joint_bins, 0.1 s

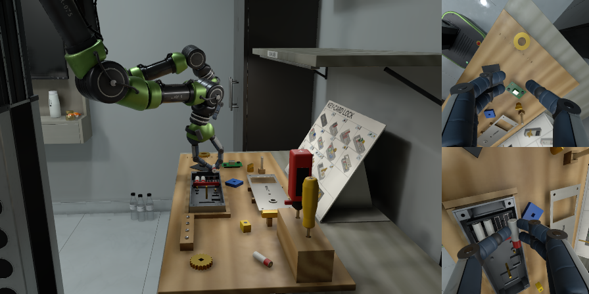R joints -39 18 69 13 -100 45, 477 92 83, 36 -3 -93, 93 -8 36, 8, tips 0 -15 145, 12 10 147, -12 11 146. L joints 16 -4 113 -13 -71 -161, 472 358 191, -1 0 -100, 82 57 -1, 31, tips 0 25 146, 12 -23 147, -12 -23 147. Torso joints 827. Base. Camera 438 -1057 465, 5 96 -27, 100 -6 0

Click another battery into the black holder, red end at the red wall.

128 128 128 128 128 128 0 128 128 128 128 128 128 128 128 128 128 128 128 128 128 128 63 128 128 128 128 128 128 128 128 128 121 128 128 128
